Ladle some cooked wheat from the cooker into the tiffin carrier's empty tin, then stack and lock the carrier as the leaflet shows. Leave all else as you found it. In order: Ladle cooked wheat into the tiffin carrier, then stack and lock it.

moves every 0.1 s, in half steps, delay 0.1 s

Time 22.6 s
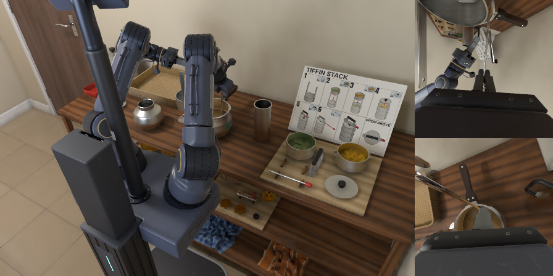C539 R506708581519587546574518436000e486611490 L470676596593531482519500598003e426617540

hold
R498498499498502499540
R493498504493502498540
R484500511486504494540
R479500515479506492540
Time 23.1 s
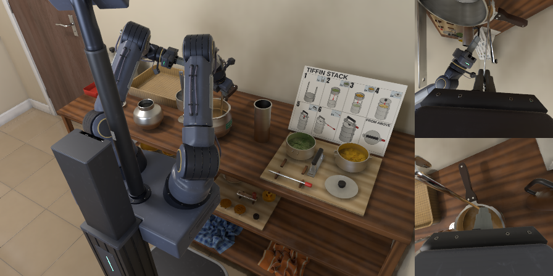C539 R505708582520588543574516435000e485612491 L470676596593531482519500598003e426617540

R472498519474506491540
R473498521474506491530
R477500521477506492500
R487502521482504495500
R504504520491502497500
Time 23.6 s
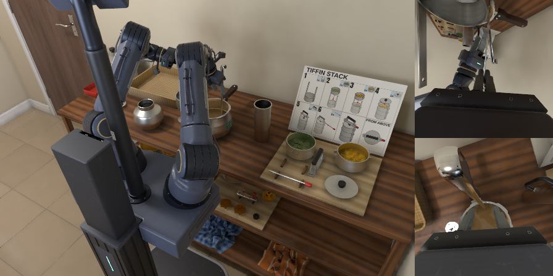C539 R498708588529593522570495429045e477623502 L470676596593531482519500598003e426617540

R517506522495502497500
R520506519
R515506514
hold
R502498499
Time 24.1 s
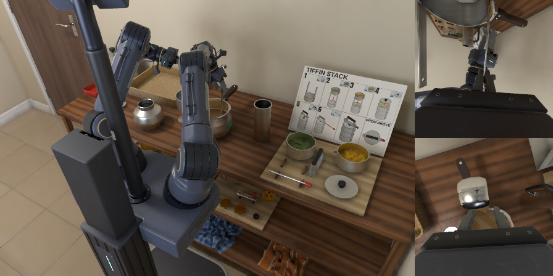C539 R501710593531594516569489429045e479633508 L470676596593531482519500598003e426617539

R501498498502500499460
R503498497502500499460
R501498498500500500460
hold
R501500496500500500462
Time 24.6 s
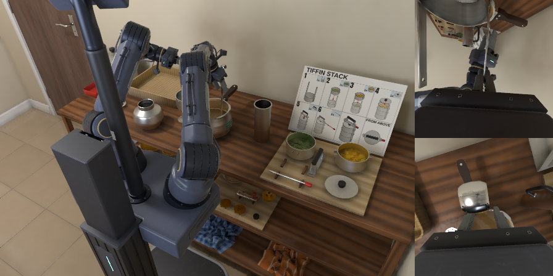C539 R502710594531594516569490429038e479633509 L470676596593531482519500598003e426617540

R501498496
hold
hold
hold
hold
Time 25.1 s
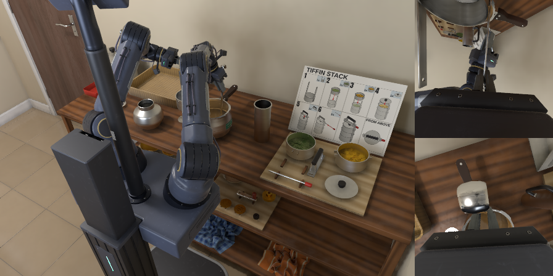C539 R502710594531594516569489429015e479633508 L470676596593531482519500598003e426617540

R502494493505498503500
R504492486509498503500
R506490477514498504500
R509492468519496507500
R511492461524494510500
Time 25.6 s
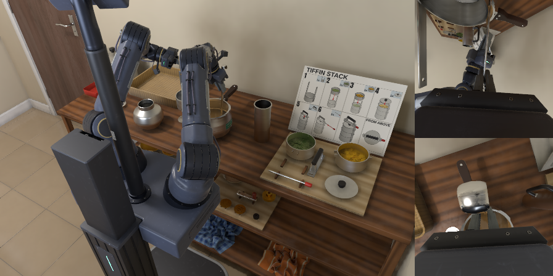C539 R502709592529593523570495429015e480626504 L470676596593531482519500598003e426617540

R511492455526494511500
R510492457524494510500
R509492462521494508500
R506494473514496504500
R505496482507498502500
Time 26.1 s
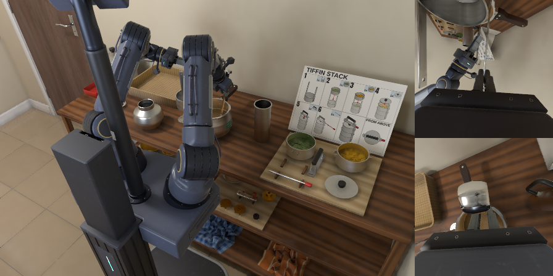C539 R505708582520588544573516434015e485611491 L470676596593531482519500598003e426617540

R500496494500498500500
R498482501495500497500
R494414502
R494336500
R491286498
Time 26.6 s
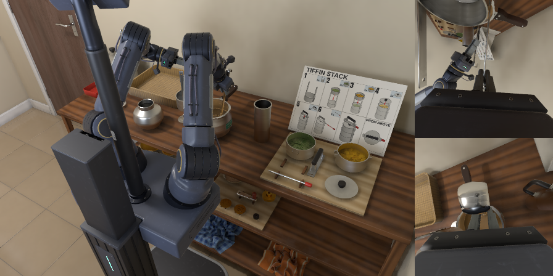C539 R505700580520587546574517436015e485607487 L470676596593531482519500598003e426617540

R481292499
R436352511
R391432518
R379480522
R400498515
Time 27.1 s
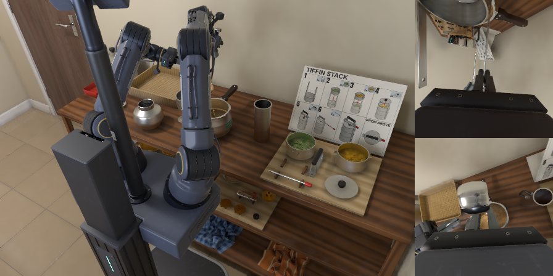C539 R492658583519586546574518436015e481601477 L470676596593531482519500598003e426617540

R439508504503498503500
R475510493508498506500
R501510483514500511500
R511508476517500514500
R515508473517500514500
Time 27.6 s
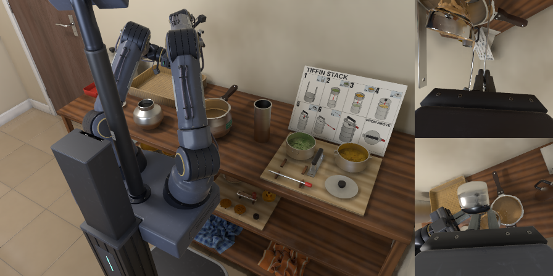C539 R477661584516584552574525437015e476600476 L470676596593531482519500598003e426617540

R514504477514500512500
R518494484508500506500
R526484488
R548478488
R573476486500500500500
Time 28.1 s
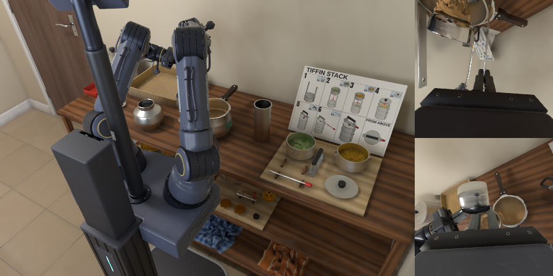C539 R482661580510579561571537440015e482596468 L470676596593531482519500598003e426617540

R591484483498500499500
R593500483
R573526486498500499500
R552552491
R527574494
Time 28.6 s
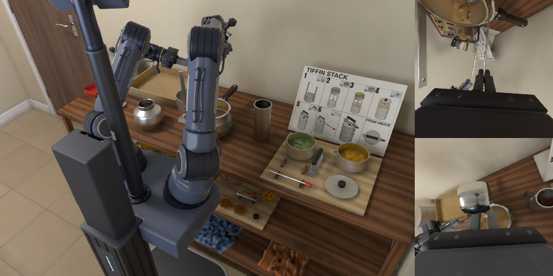C539 R504660576510580559572535440015e492596465 L470676596593531482519500598003e426617540

R509584495
R501590496
R501588496
R501588496
R501588496
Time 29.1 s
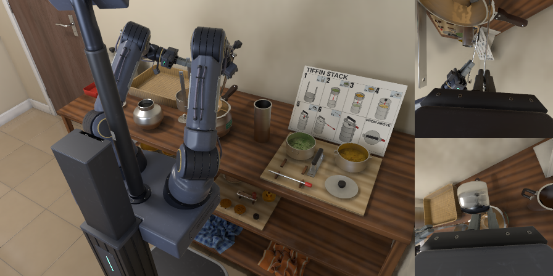C539 R507684576511580559572535440015e494599472 L470676596593531482519500598003e426617540

R499584498
R499578498
R501556496
R499534498498500499500
R491514511487500491500
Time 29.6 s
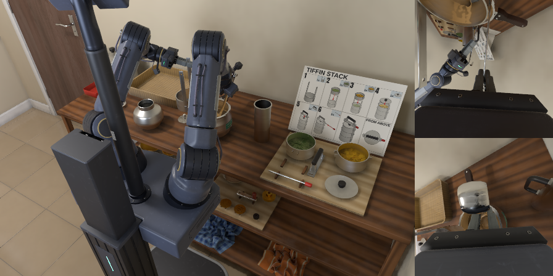C539 R508704576511580559572535440015e493606483 L470676596593531482519500598003e426617540

R484500522476500484500
R485494521481500485500
R493482511491500492500
R496414501
R494334500
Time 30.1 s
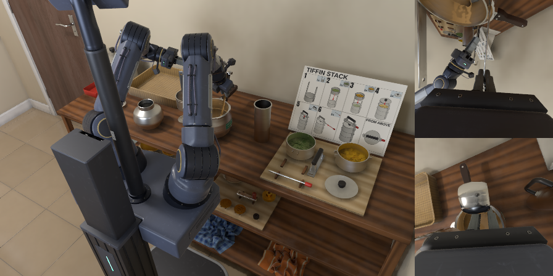C539 R505707580519586547574519436015e484610489 L470676596593531482519500598003e426617540

R491290498
R482290501
R436352509
R389428519
R379478522
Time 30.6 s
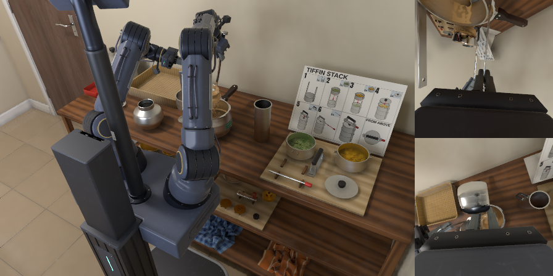C539 R502662581519587546574518436015e484600476 L470676596593531482519500598003e426617540

R404498514
R440508503505500503500
R473512494508500506500
R499510482514498511500
R511508476519498513500
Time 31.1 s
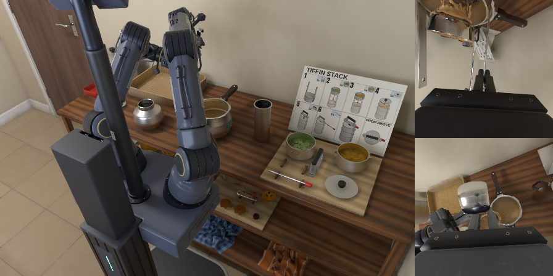C539 R477660585518585549574522436015e473602478 L470676596593531482519500598003e426617540

R515506473519500513500
R512504478512500511500
R509496489503500503500
R509488502493500496500
R512480511484500490500
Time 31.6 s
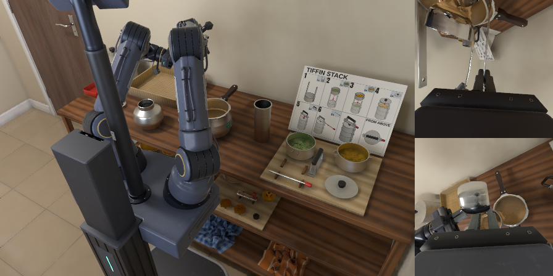C539 R480662581510579560572536440015e479597469 L470676596593531482519500598003e426617540

R521476513482500489500
R543480506486500489500
R567486494491500492500
R588490486494500495500
R592494485
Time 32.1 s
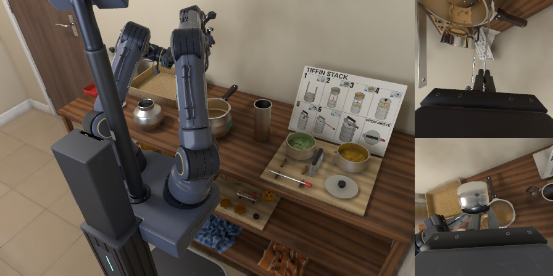C539 R489657583518586548574520436015e480600476 L470676596593531482519500598003e426617540

R567498488499500498500
R543498489
R519498492
hold
hold
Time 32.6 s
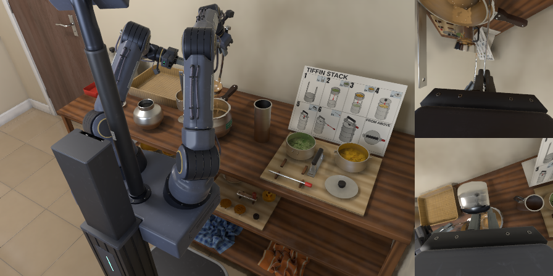C539 R505657580519586547575518436015e487599474 L470676596593531482519500598003e426617540

hold
hold
hold
hold
hold
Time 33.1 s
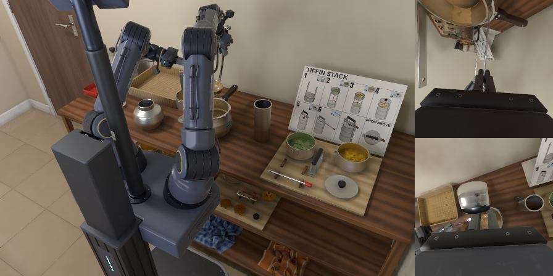C539 R505657580519586547575518436015e487599474 L470676596593531482519500598003e426617540

hold
R501496498
hold
hold
R499498496
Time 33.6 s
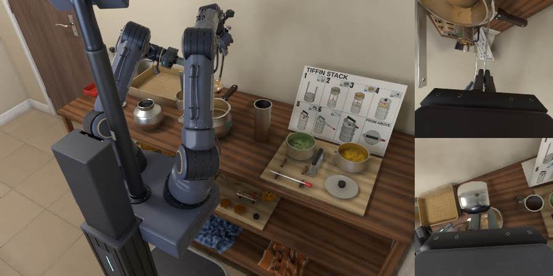C539 R505657580519586547575518436015e487599474 L470676596593531482519500598003e426617540

hold
hold
hold
hold
hold
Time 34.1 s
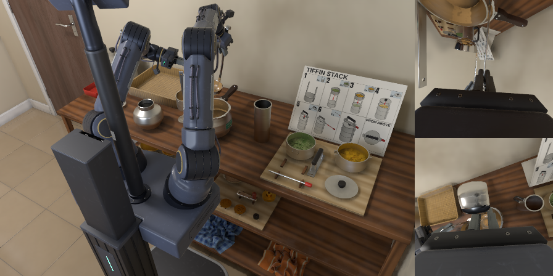C539 R505657580519586547575518436015e487599474 L470676596593531482519500598003e426617540

hold
hold
hold
hold
hold
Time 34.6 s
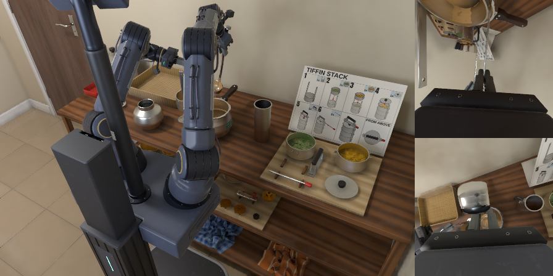C539 R505657580519586547575518436015e487599474 L470676596593531482519500598003e426617540

hold
hold
hold
hold
hold
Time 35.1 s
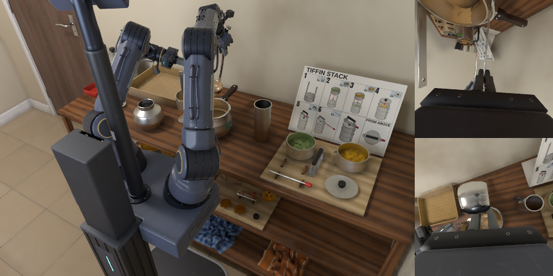C539 R505657580519586547575518436015e487599474 L470676596593531482519500598003e426617540

hold
hold
hold
hold
hold
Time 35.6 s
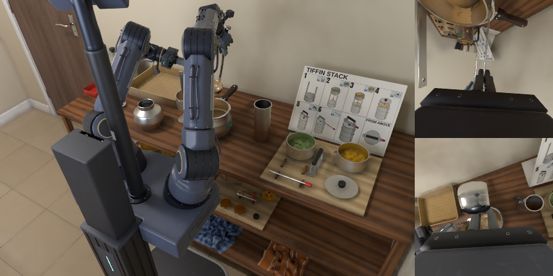C539 R505657580519586547575518436015e487599474 L470676596593531482519500598003e426617540

hold
hold
hold
hold
hold
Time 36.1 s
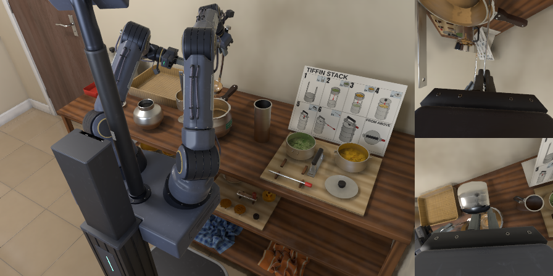C539 R505657580519586547575518436015e487599474 L470676596593531482519500598003e426617540

hold
hold
hold
hold
hold
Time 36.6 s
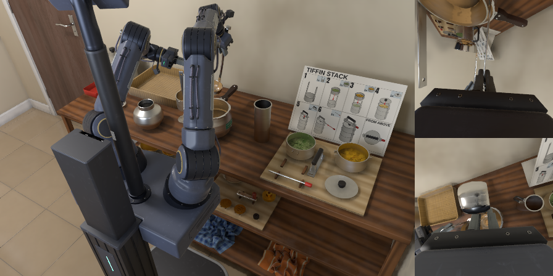C539 R505657580519586547575518436015e487599474 L470676596593531482519500598003e426617540

hold
hold
hold
hold
hold
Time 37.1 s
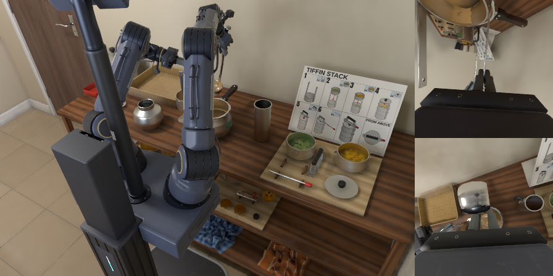C539 R505657580519586547575518436015e487599474 L470676596593531482519500598003e426617540

hold
hold
hold
hold
hold
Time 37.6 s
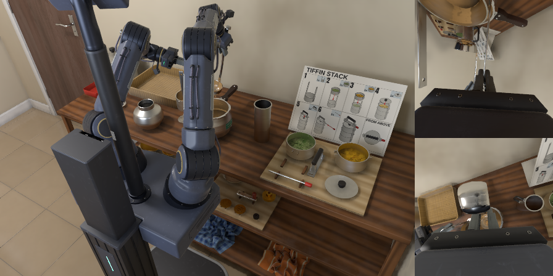C539 R505657580519586547575518436015e487599474 L470676596593531482519500598003e426617540

hold
hold
hold
hold
hold
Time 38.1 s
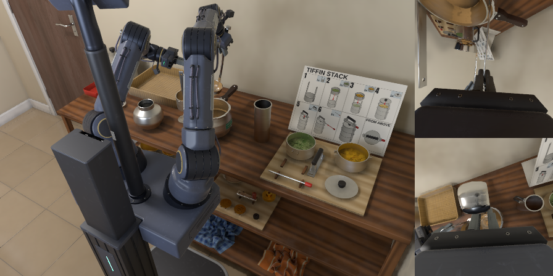C539 R505657580519586547575518436015e487599474 L470676596593531482519500598003e426617540

hold
hold
hold
hold
hold
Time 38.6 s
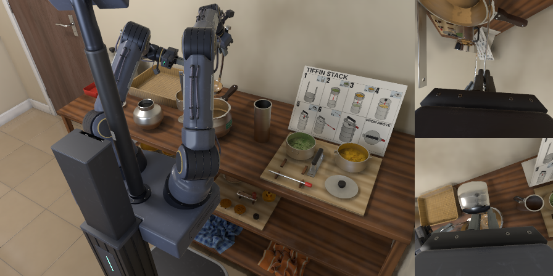C539 R505657580519586547575518436015e487599474 L470676596593531482519500598003e426617540

hold
hold
hold
hold
hold
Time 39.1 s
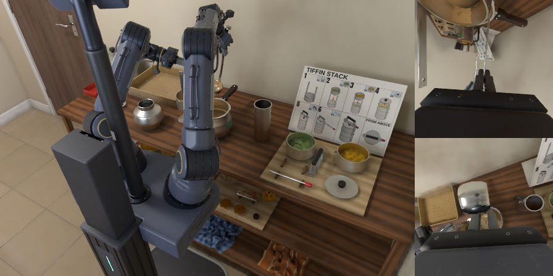C539 R505657580519586547575518436015e487599474 L470676596593531482519500598003e426617540

hold
hold
hold
hold
hold
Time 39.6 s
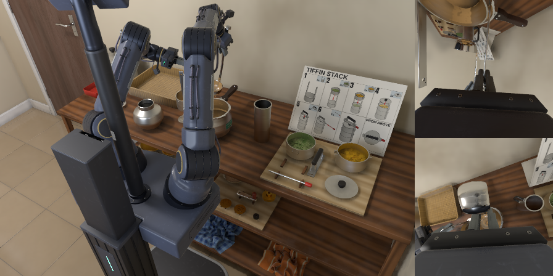C539 R505657580519586547575518436015e487599474 L470676596593531482519500598003e426617540

hold
hold
hold
hold
hold
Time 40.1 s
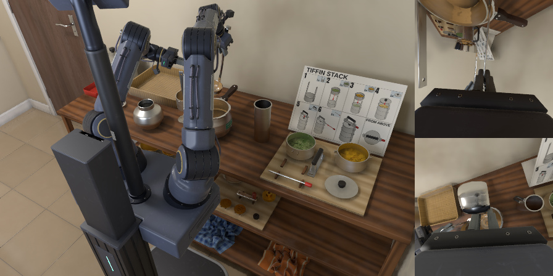C539 R505657580519586547575518436015e487599474 L470676596593531482519500598003e426617540

hold
hold
hold
hold
hold
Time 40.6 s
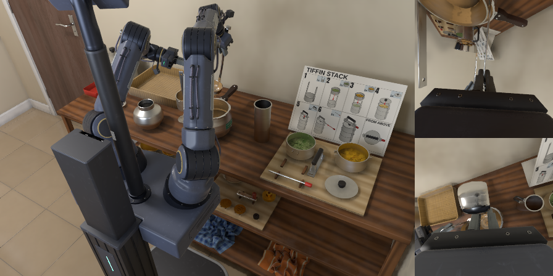C539 R505657580519586547575518436015e487599474 L470676596593531482519500598003e426617540

hold
hold
hold
hold
hold
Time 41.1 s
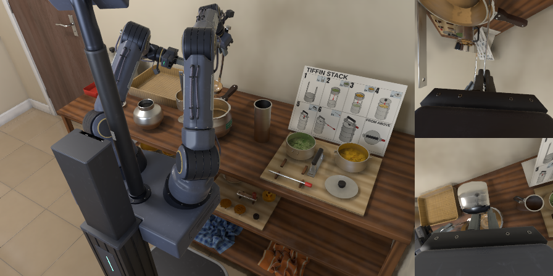C539 R505657580519586547575518436015e487599474 L470676596593531482519500598003e426617540

hold
hold
hold
hold
hold
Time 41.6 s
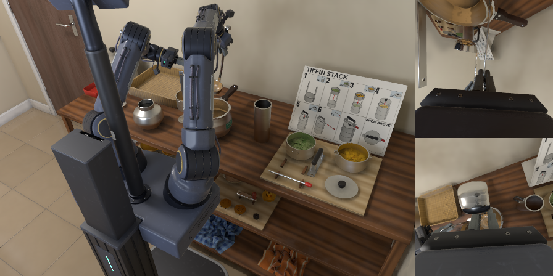C539 R505657580519586547575518436015e487599474 L470676596593531482519500598003e426617540

hold
hold
hold
hold
hold
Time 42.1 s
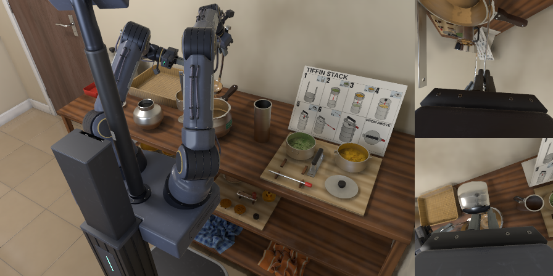C539 R505657580519586547575518436015e487599474 L470676596593531482519500598003e426617540

hold
hold
hold
hold
hold
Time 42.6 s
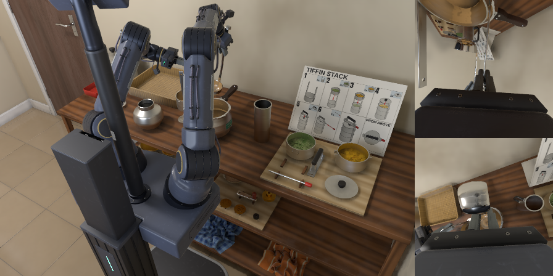C539 R505657580519586547575518436015e487599474 L470676596593531482519500598003e426617540

hold
hold
hold
hold
hold
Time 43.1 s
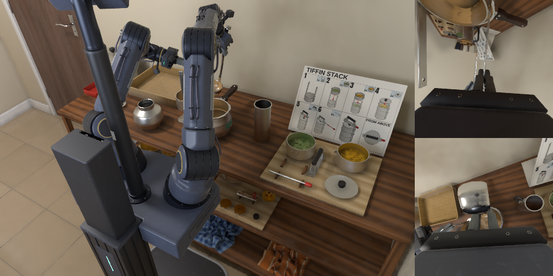C539 R505657580519586547575518436015e487599474 L470676596593531482519500598003e426617540

hold
hold
hold
hold
hold
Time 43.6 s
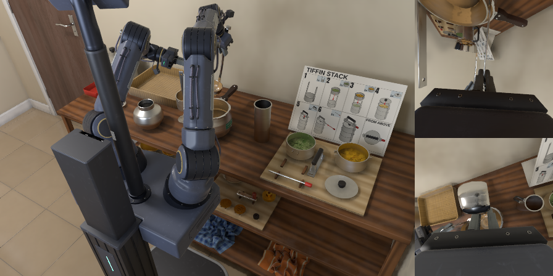C539 R505657580519586547575518436015e487599474 L470676596593531482519500598003e426617540

hold
hold
hold
hold
hold
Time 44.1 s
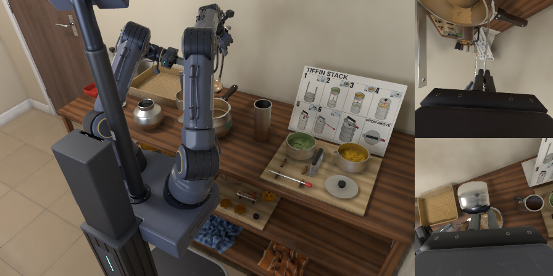C539 R505657580519586547575518436015e487599474 L470676596593531482519500598003e426617540

hold
hold
hold
hold
hold
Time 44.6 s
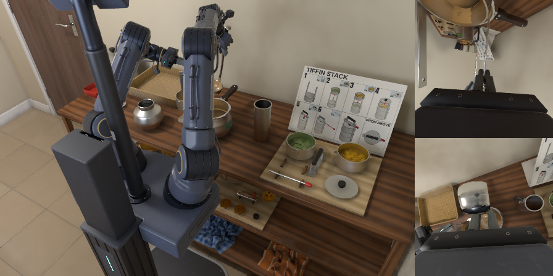C539 R505657580519586547575518436015e487599474 L470676596593531482519500598003e426617540

hold
hold
hold
hold
hold
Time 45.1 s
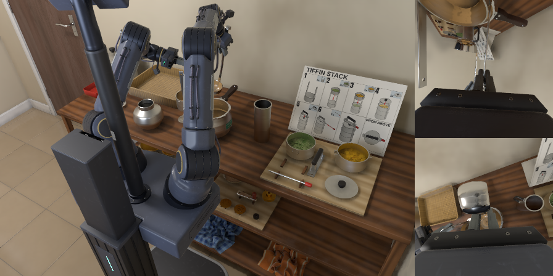C539 R505657580519586547575518436015e487599474 L470676596593531482519500598003e426617540

hold
hold
hold
hold
hold
